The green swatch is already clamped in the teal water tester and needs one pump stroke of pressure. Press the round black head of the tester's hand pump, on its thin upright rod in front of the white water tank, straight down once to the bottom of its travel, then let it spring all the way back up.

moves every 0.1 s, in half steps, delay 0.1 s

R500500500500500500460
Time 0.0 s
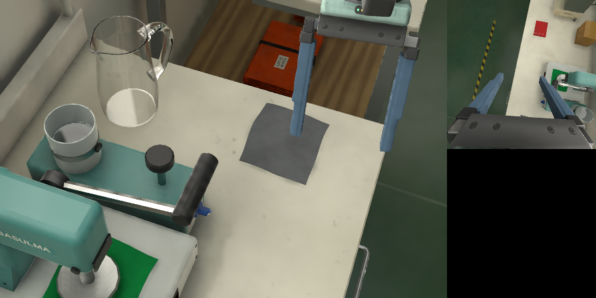C554 R529635352491587451403504524080e557618444

R491510511500506500460
R474528526500518500460
R457546544499528502460
R444558556501534503460
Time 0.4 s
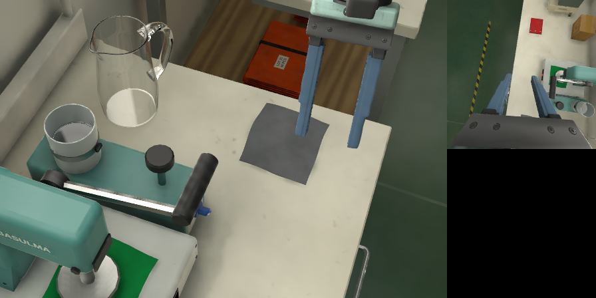C554 R523641357485586452407504536029e561622448

R439564563501538503471
R439568563501538503500
R439568563501536503500
R438568562501538503500
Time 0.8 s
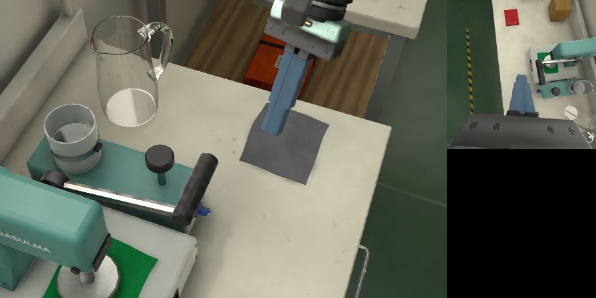C554 R510656371471586459420502560000e568630455

R439570560501538503500e524542511
R440572559501538503500
R442574560501538503500
R443574558501538503500
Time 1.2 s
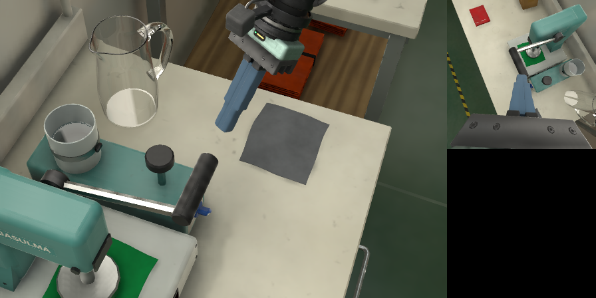C554 R496672385459586469441501581000e573639457

R443576554501538503500
R444578552499538504500
R445582547499536504500
R448586542501536503500
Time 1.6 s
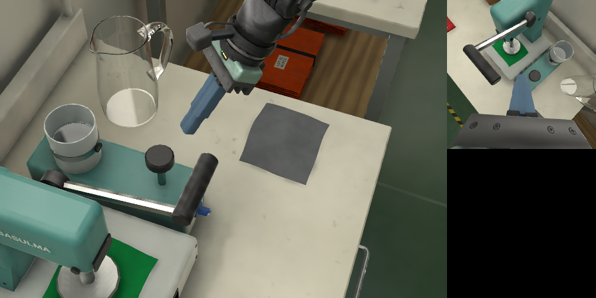C554 R483690397450585482467500594000e574647454

R454584534501536503500
R460580524501530503500
R471566515501522503500
R481550507500512500500
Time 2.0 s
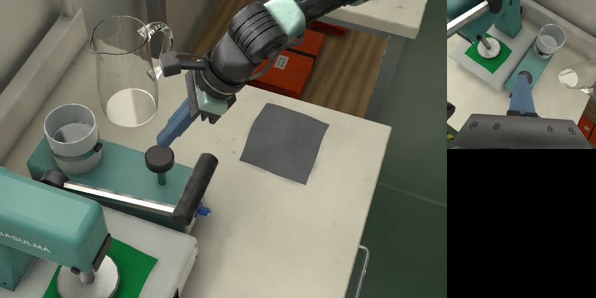C554 R475708403446584494489500599000e573654447

R489530502500506500500
R496512499
hold
hold
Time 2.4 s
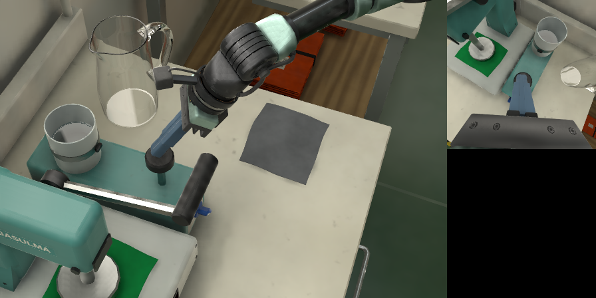C554 R473712403446584495492500600000e572655445

R500500500
R501512503
R498524506
R498530506
R501532503
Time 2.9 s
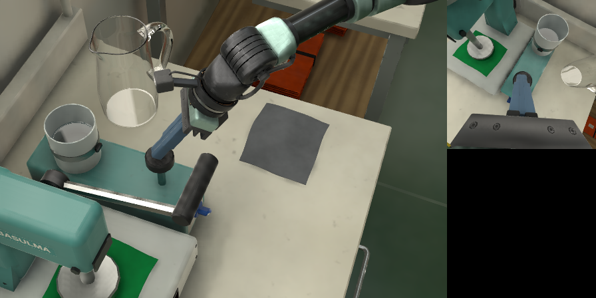C554 R473715404446584495492500600000e572657445

R502534501
R502536501
R502536501
R502534501
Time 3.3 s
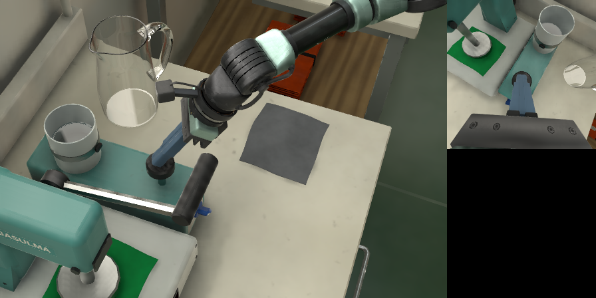C554 R473721404445583495491500600000e573659443

R502532501
R502530501
R502528501
R502530501
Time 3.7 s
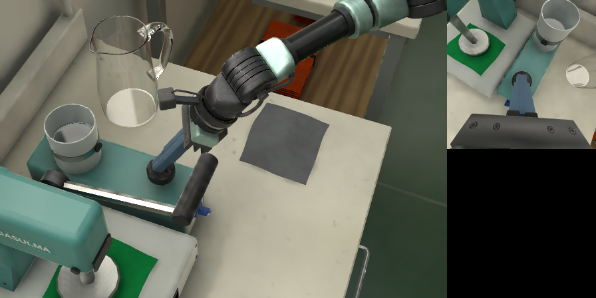C554 R473724404444583495491500600000e573660442

hold
hold
R502518501
R502504501
R502484501
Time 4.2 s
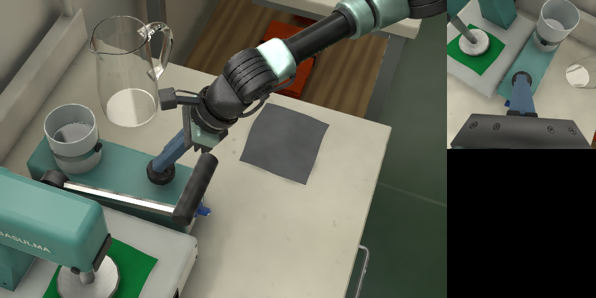C554 R473724404445583495491500600000e573660443

R502464501
R502452501
R502446501500500500540
R503434502500500500540
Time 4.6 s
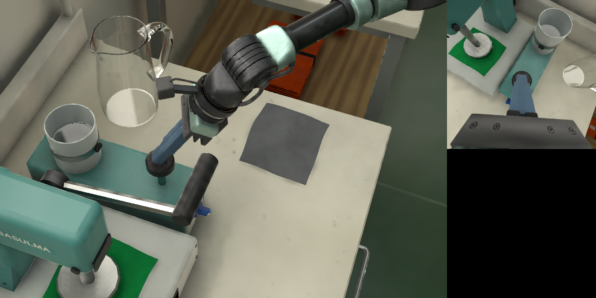C554 R473716404446584495491500600000e573657445

R509426501500500500540
R515424503500500500540
R521428502500500500540
R519442500501500498535
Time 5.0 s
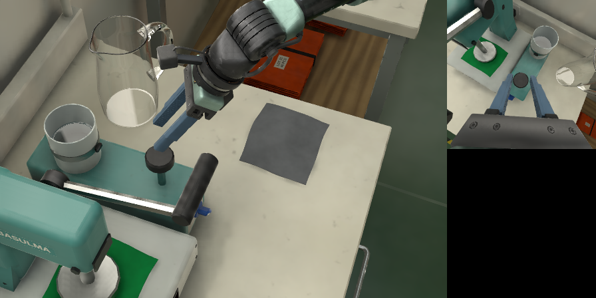C554 R476699404445584495491500600052e573650450

R513458502
R509478501
hold
hold
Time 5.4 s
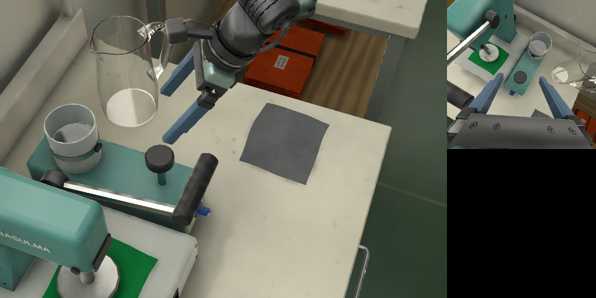C554 R479691404446584496491499600080e573648452

hold
hold
hold
hold
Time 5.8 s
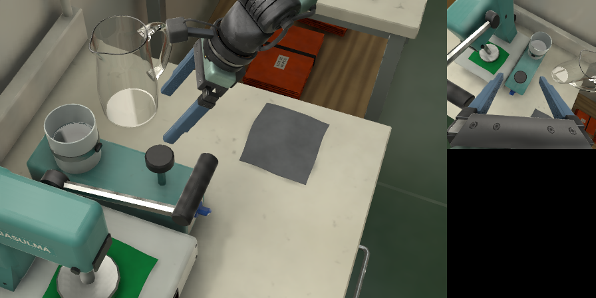C554 R479691404446584496491500600080e573648452

hold
hold
hold
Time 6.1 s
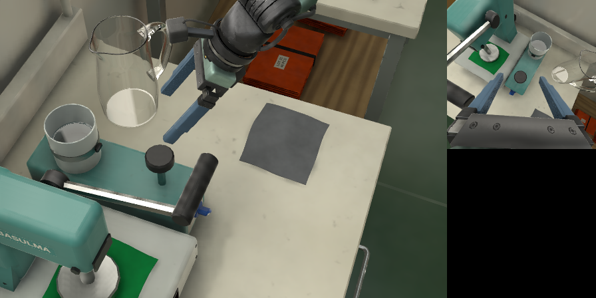C554 R479691404446584496491500600080e573648452

hold
hold
hold
hold
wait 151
done
